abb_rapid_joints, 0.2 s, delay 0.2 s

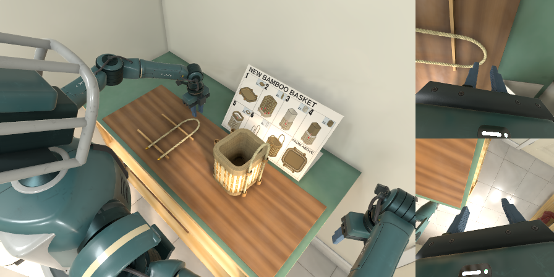R joints 101 69 -97 73 -87 93 -31, 477 -511 233, 1 1 -100, 58 -82 0, 73. L joints 87 25 -107 56 -83 72 -62, 603 211 85, 3 -1 -100, 100 -4 3, 26. Torso joints 423. Base. Camera 75 -399 901, 43 45 -78, 72 -70 0
T_ROB_R: MoveAbsJ [101.0,69.4,-97.4,73.4,-86.8,93.4,-31.4], vmax, fine, tool0;
T_ROB_R: g_MoveTo 73.1;
T_ROB_L: MoveAbsJ [86.8,25.1,-106.6,56.4,-82.8,71.7,-61.7], vmax, fine, tool0;
T_ROB_L: g_MoveTo 26.5;
Set_torso [422.7];
Set_base [0.0,0.0,0.0];

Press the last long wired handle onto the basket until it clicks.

T_ROB_R: MoveAbsJ [101.0,69.4,-97.4,73.4,-86.7,93.5,-31.4], vmax, fine, tool0;
T_ROB_L: MoveAbsJ [85.8,23.9,-106.5,52.6,-81.7,73.2,-60.6], vmax, fine, tool0;
Set_base [0.0,-0.1,0.0];
